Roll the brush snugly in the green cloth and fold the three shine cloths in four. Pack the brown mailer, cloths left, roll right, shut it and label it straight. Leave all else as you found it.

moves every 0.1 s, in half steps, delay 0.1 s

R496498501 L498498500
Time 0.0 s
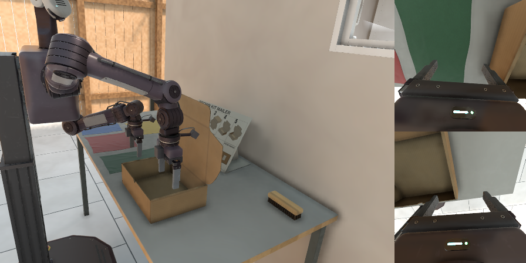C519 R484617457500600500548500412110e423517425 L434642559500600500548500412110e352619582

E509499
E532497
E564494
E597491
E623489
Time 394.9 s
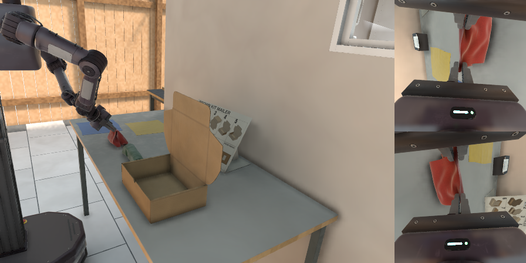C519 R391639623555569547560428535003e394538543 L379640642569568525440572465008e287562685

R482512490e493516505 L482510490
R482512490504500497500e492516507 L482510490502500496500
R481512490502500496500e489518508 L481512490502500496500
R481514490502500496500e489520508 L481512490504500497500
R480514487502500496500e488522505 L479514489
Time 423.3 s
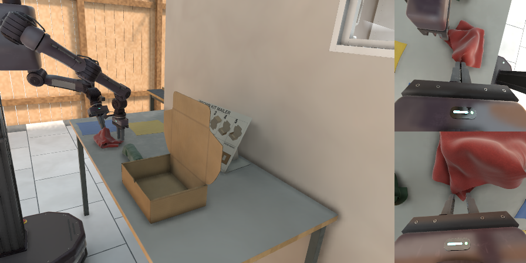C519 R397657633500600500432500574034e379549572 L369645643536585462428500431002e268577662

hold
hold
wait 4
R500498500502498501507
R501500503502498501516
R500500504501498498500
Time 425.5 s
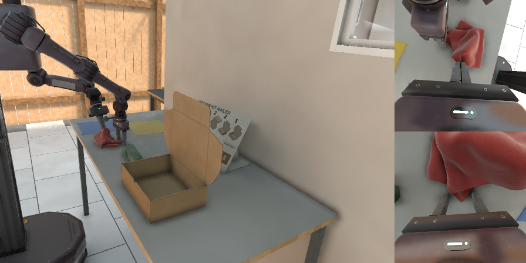C519 R397661635500600501431499572056e374550577 L369645643536585462428500431002e268577662

hold
R497500496
R498500495500500500492
hold
hold
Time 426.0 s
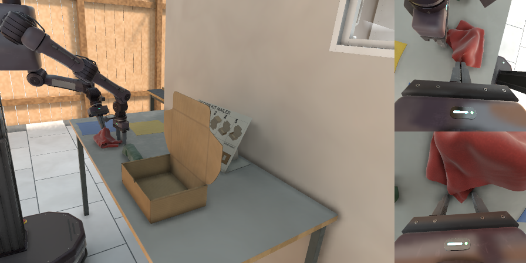C519 R397662635500600501431499572055e373550578 L369645643536585462428500431002e268577662

hold
hold
hold
R496498498500500500492
hold
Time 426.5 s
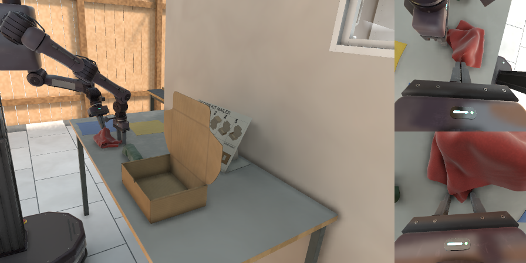C519 R398662634500600500431500572042e372550578 L369645643536585462428500431002e268577662

hold
hold
R496500498502500501490
R496500498502500501490
hold
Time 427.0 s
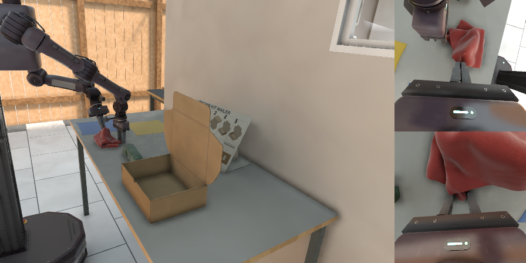C519 R398662635500600500431500572030e372550578 L369645643536585462428500431002e268577662

R495498497
R495498497500500500490
R497500496500500500490
R497498496502500501490
R497498496
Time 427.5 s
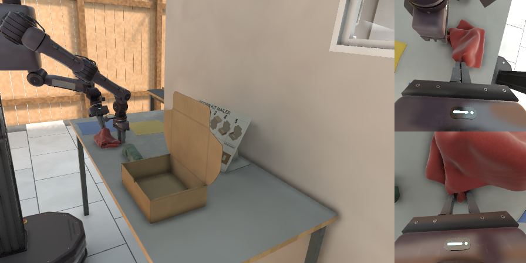C519 R397662635500600500431500572030e373550578 L369645643536585462428500431002e268577662

hold
hold
R495500497501500498490
R495500497501500498490
R496498498500500500490
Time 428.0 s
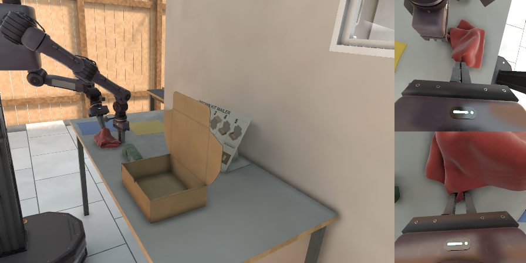C519 R397662635501600500431500572020e373550577 L369645643536585462428500431002e268577662

hold
hold
hold
R497500496502500501494
R497498496502500501494
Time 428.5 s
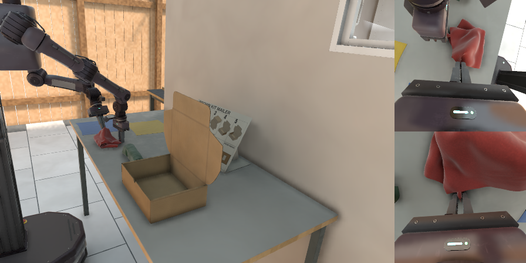C519 R397662635500600500431500572011e373550578 L369645643536585462428500431002e268577663

R497498496500500500494
hold
hold
R497500496
hold
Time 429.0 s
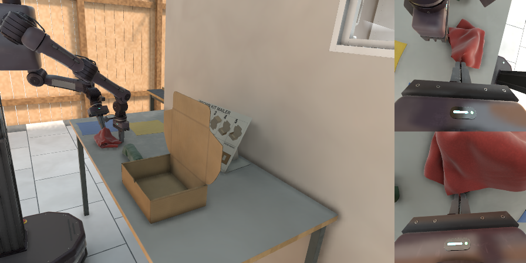C519 R397662635500600500431500572003e372550578 L369645643536585462428500431002e268577663

R497498496
hold
hold
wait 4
R497500496
hold
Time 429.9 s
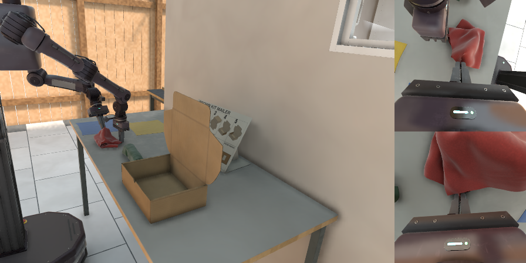C519 R397662635500600500431500572003e372550578 L369645643536585462428500431002e268577663

R497498496
hold
hold
hold
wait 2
R497500496
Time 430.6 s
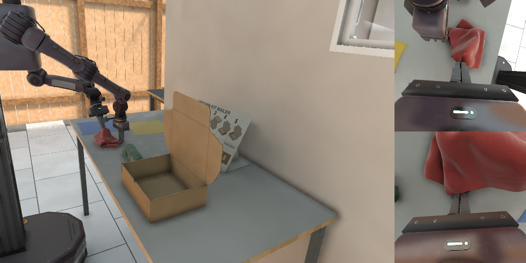C519 R397662635500600500431500572003e373550578 L369645643536585462428500431002e268577662

hold
R497498496
hold
hold
hold
hold
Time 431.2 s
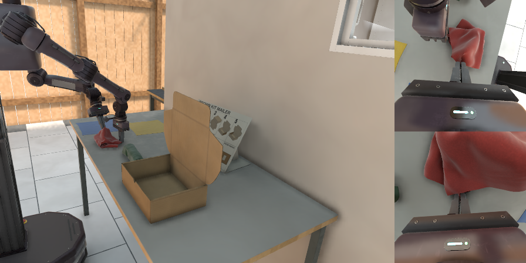C519 R397662635500600500431500572003e373550578 L369645643536585462428500431002e268577662

R497500496
hold
R497498496
hold
hold
hold
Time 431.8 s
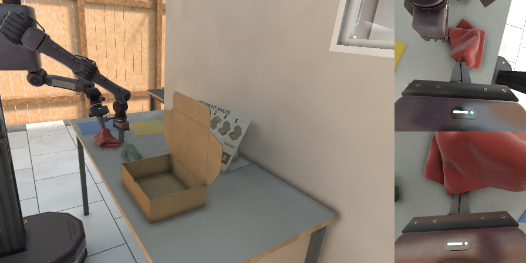C519 R397662635500600500431500572003e373550578 L369645643536585462428500431002e268577662

hold
hold
R497500496
hold
R497498496
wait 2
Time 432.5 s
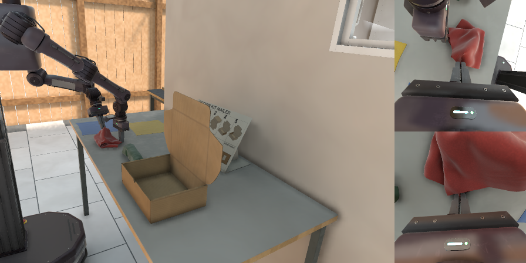C519 R397662635500600500431500572003e372550578 L369645643536585462428500431002e268577663

hold
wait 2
R497500496
hold
R497498496
hold
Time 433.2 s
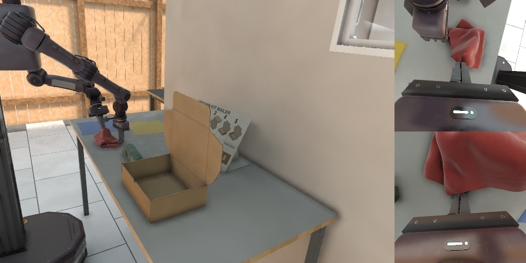C519 R397662635500600500431500572003e372550578 L369645643536585462428500431002e268577663

hold
hold
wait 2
R497500496
hold
hold
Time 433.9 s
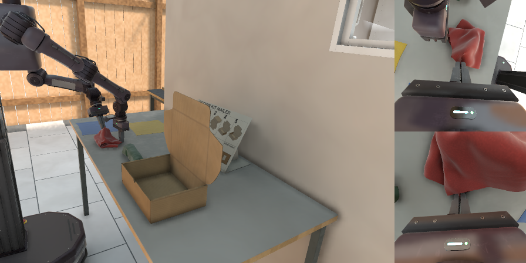C519 R397662635500600500431500572003e372550578 L369645643536585462428500431002e268577663

R497488494500506500500 L499494497502502501500
R496474491499514502500 L499490497502504501500
R498468487501518503500 L499488497504506502500
R496468486500520504500 L499488497504506502500
R496472486498522504500 L499486497504504502500
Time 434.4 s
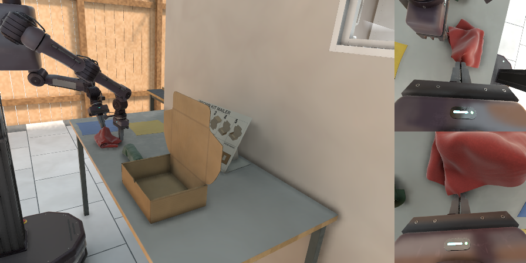C519 R397658634499600500437499578002e377549573 L369643643535586462426500433002e269577663

R495474488498522504500 L498488499502504501500
R495476488500524504500 L500488500502504501500e514500499
R498478487500526504500 L500488500502504501500
R496480486501526507500 L500488500502504501500
R496480486501526507500 L501488503502504501500
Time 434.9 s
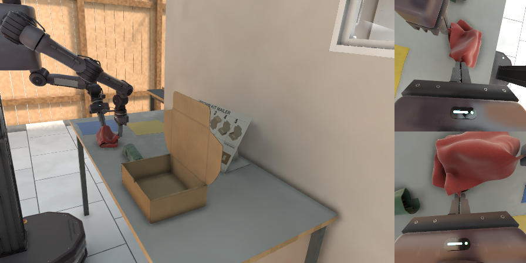C519 R396651631494600500459498591002e382548566 L369640643532587463423501436002e272577664

R499482486499528506500 L501488503501504503500
R498482487499528506500 L500488504501504503500
R498482487502530505500 L500490504504504502500
R499482486502532505500 L500490504504504502500
R500482484501532507500 L501488503502504501500
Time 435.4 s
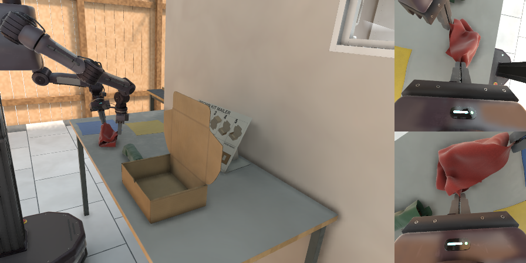C519 R396646628489599503485496599002e384549559 L369637645529589463421501439002e275576666

R497484485501530507500 L500488504501506503500e518492517
R497484485501532507500 L502488505501506503500e519488524
R499482486499532506500 L502488505502504501500e517488523
R499480486499532506500 L500488504502504501500e516488520
R497480485501532507500 L498488504501504503500e519488519
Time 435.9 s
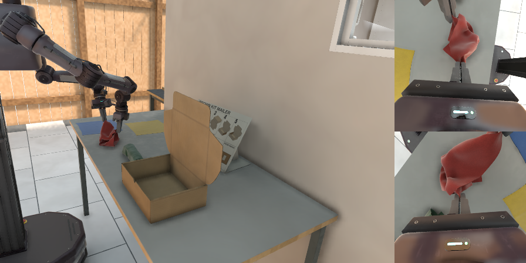C519 R396641624484598507516496599002e386551552 L370634646526589463418500443002e278573671

R498480483502532508500 L500486504502504501500e519488519
R497478485502532508500 L501488503502504501500e517488518
R494478485505530507500 L503486504502504501500e517486518
R494480485505530507500 L501488503502504501500e518486517
R495480484503530506500e503498465 L501486503502504501500e516488516
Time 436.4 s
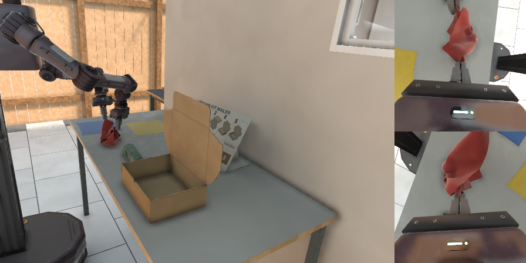C519 R396636620480597515545495589002e386553541 L371631648523590464416500446002e281570676

R495480484503528506500e507492465 L500488504502504501500e516488516
R494480485505528507500e504494468 L502488505502504501500e516486516
R494480485504528509500 L501488503502504501500e516486516
R494480485503526506500 L501488503e515486515
R494482485503524506500 L501488503502502501500e515488515
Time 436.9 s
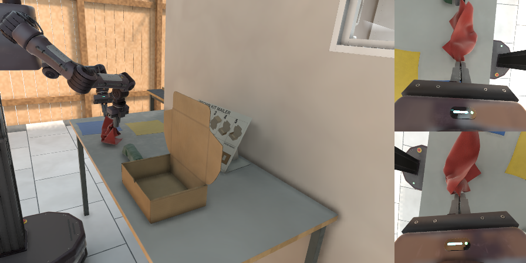C519 R395631617479595524568496573002e386552530 L371628649521591465414500449002e284567680

R493482487503524506500 L501488503e515486515
R496484486503522506500 L501490503502502501500e514486512
R496484486504520505500 L501490503502504501500e514486512
R495486488503520504500 L501490503e514488512
R495486488502518505500 L499490502e511488513
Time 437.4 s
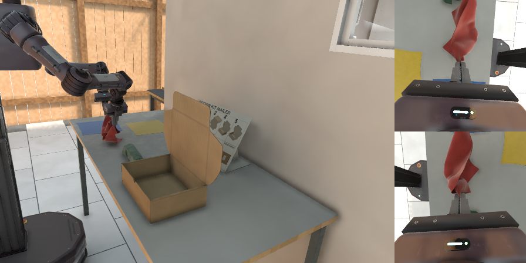C519 R394626613480593532582498557002e383553521 L372626650520592466413500451002e286563684

R496486491503516504500 L499492502502502501500e510488510
R497492494502510501500 L499494502e511492506
hold
hold
hold
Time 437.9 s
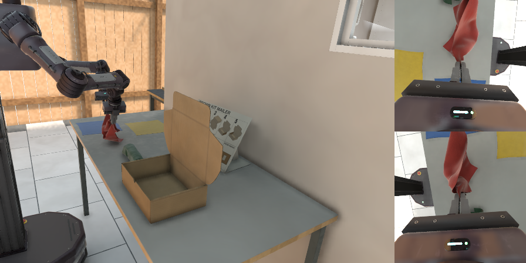C519 R393624612482592534587499548002e382553518 L373624651519592466412500452002e287562686

hold
hold
R497498501
hold
R497500501
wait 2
R498498499
hold
R499490497 L497492501
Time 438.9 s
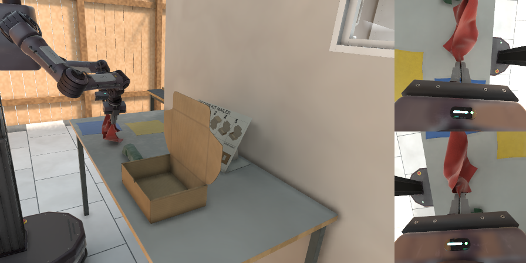C519 R393625612482592534587499549002e382553519 L373624651519592466412500452002e287562686

R502478496502500501500 L496480503498500499500e502482517
R502466496 L495468504e503470529
R502458496501502503500e518476496 L494460506496502498500e504468530
R502454496e523466495 L495454504e505468528
R503452495502500501500e523462492 L495452504496500498500e505466528
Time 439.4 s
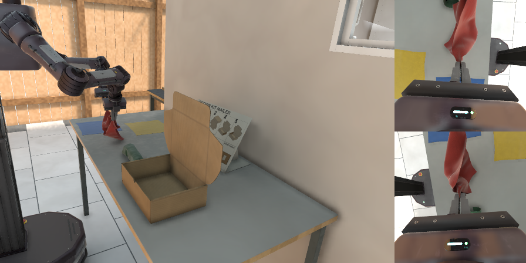C519 R394617612481592535588500548002e386548517 L372617652520591465412500452002e287555692

R503450495504500502500e521462491 L497450505e506464526
R503448495e520462493 L497448505498500499500e507464524
R502450496502500501500e520462497 L498450504e508464523
R502452496502500501500e518464496 L498454504498500499500e508464523
R502458496e515464497 L498458504e507464520
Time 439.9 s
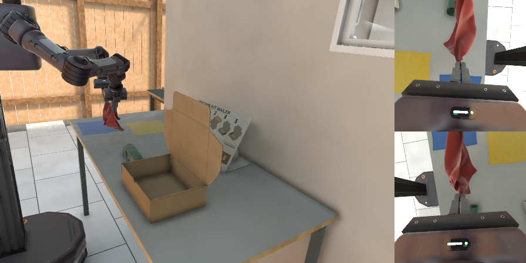C519 R395604611480591537588500548002e391538513 L372604653521591463412500452002e287545699

R501462498502500501500e514466499 L498462504497502501500e507466517
R501472498e511474501 L497472501e505474512
L498488499498500499500
L498496499
hold
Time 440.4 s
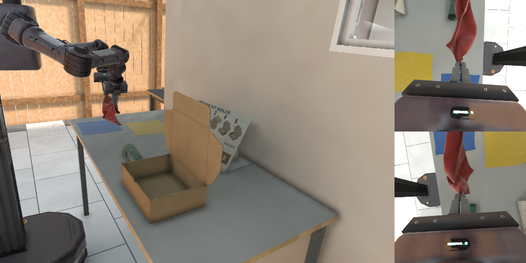C519 R396597610479590538588500548002e392532512 L372597654521590462412500452002e287539702

hold
hold
hold
hold
hold
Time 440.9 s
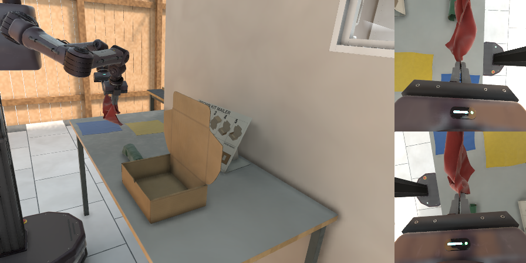C519 R396597610479590538588500548002e392532512 L372597654521590461412500452002e287539702

hold
hold
hold
hold
hold
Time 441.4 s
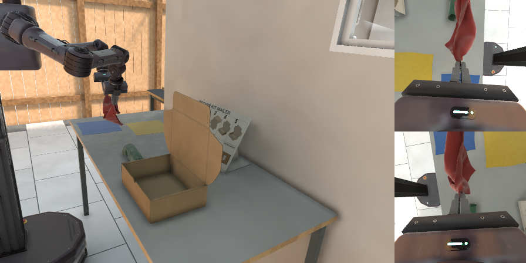C519 R396597610479590538588500548002e392532512 L372597654521590461412500452002e287539702

hold
hold
hold
R496512503505500503500 L496488498
R494526506512500507500 L497478496498500499500e505484507
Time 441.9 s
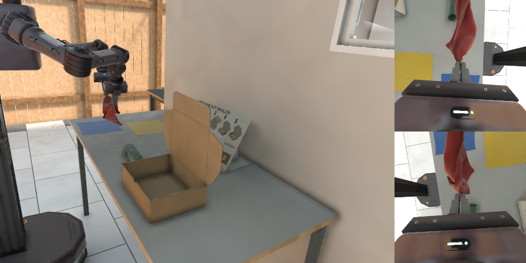C519 R396598611479589539588500548002e392533512 L372596654521590461412500452002e287539702

R492534507516500509500 L500472496496500498500e503476511
R490534510518500510500 L502468496496500498500e502470513
R487536516519500510500 L500466496495500497500e502468513
R487538520519500510500 L499466497495500497500e501468512
R486536522521500511500 L499466497495500497500e501470510
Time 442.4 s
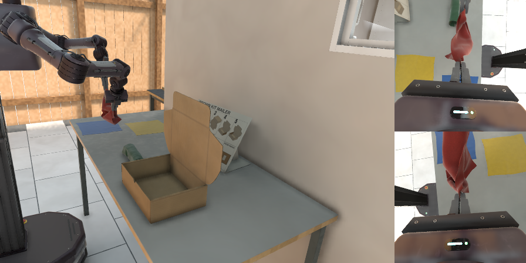C519 R394608615470579553588501548002e388539509 L372588653523588458412500452002e287531706

R482532524521500511500 L500466496495500497500e500472509
R481530526522500510500 L499468493495500497500e502470508
R481526531520500509500 L499470493495500497500e501472507
R479524534519500510500 L501472494495502497500e502478505
R477520538519500510500 L501474494495502497500e503484504
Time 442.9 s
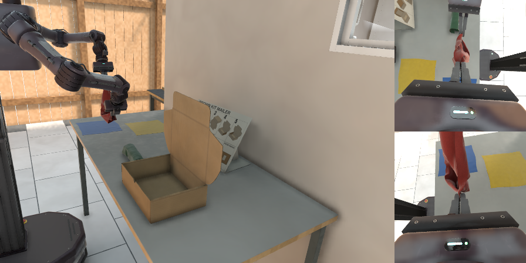C519 R389616623462564567587500549002e385547512 L373580652525585454412500452002e286523708

R475518537516500509500 L500476496495500497500
R476514535514502508500 L500480496
R480510532514502508500 L499482493496500498500
R483506527512500507500 L499484493496500498500
R490502515
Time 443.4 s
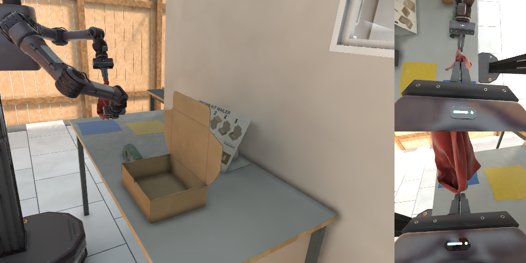C519 R384620633458550575588501548002e382554517 L374575651527583451412500452002e285522709

hold
hold
hold
hold
hold
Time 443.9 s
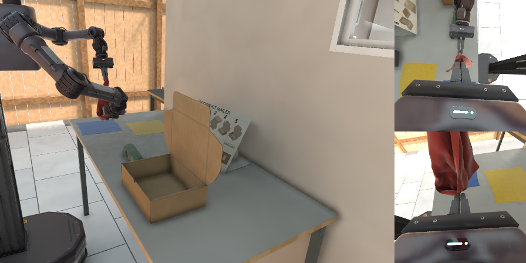C519 R383620633458550576588501548002e382554518 L374574651527583451412500452002e285522709

L497498496
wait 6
R499498497500500500515
hold
hold
hold
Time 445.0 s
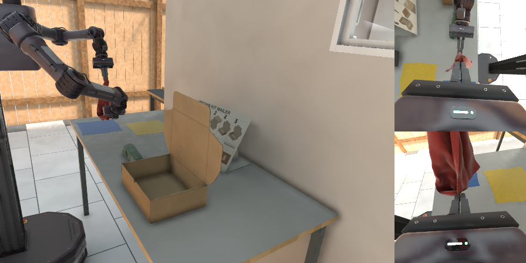C519 R383620633458550576588501548002e382554518 L374574651527583451412500452002e285522709

hold
hold
R496500498501500498518
hold
hold
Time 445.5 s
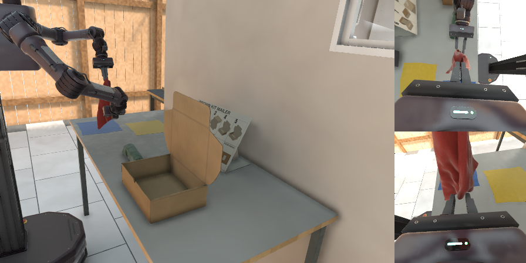C519 R383621633458550576588500548035e382554518 L374574651527583451412500452002e285522709

R498498499
hold
hold
hold
hold
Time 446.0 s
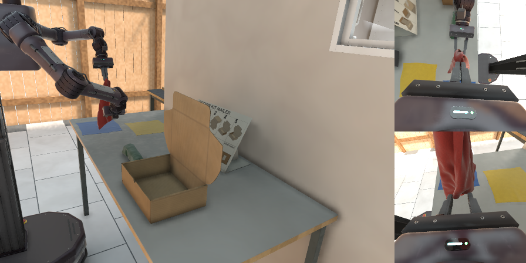C519 R383621633458550576588500548035e382554518 L374574651527583451412500452002e285522709

hold
hold
hold
hold
hold
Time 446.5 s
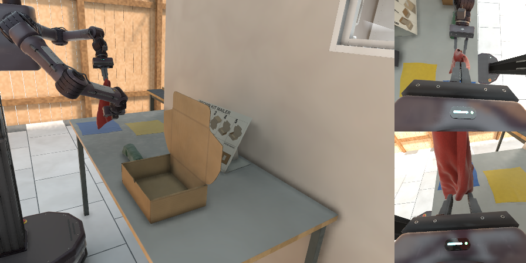C519 R383621633458550576588500548035e382554518 L374574651527583451412500452002e285522709

hold
hold
hold
hold
hold
